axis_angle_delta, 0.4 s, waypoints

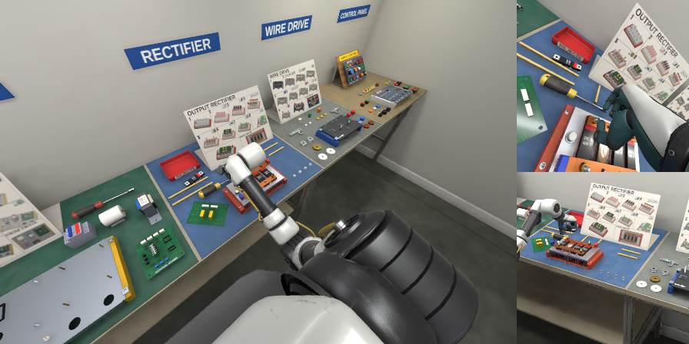R 506 -307 106, 4 -1 -100, 99 -14 4, 11, tips 17 29 106, 18 66 108, 6 43 75, -10 40 67, -22 39 60. Base. Head -39 48. Camera 52 -54 698, 52 -42 -75, -63 -77 0

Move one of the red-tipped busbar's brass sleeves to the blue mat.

position: 0.0 -0.4 -3.9; rotation: 0.02 0.08 -1.00 1.4; thumb: 0.0 0.0 0.0; index: 0.0 0.0 0.0; middle: 0.0 0.0 0.0; ring: 0.0 -0.1 -0.1; little: 0.0 0.0 0.0
base: 0.0 0.0 0.0
